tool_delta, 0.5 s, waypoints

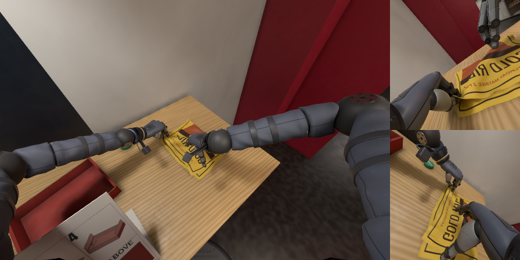R 4 551 350, 0 100 1, -53 -1 85, 96, tips 14 -13 123, 23 106 124, 4 105 126, -13 105 122, -27 102 104. L -147 605 491, 27 91 31, -61 41 -68, 0, tips 13 -43 124, 22 -52 126, 2 -49 125, -13 -47 122, -28 -49 109. Base. Head 0 49. Camera 1440, 0 75 66, 100 0 0

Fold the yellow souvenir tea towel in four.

R500500500500500500499t501500500i499500500m500501500r500502500l499503499 L512501503t507466482i496523489m503509495l500500500 B500500500 E500501
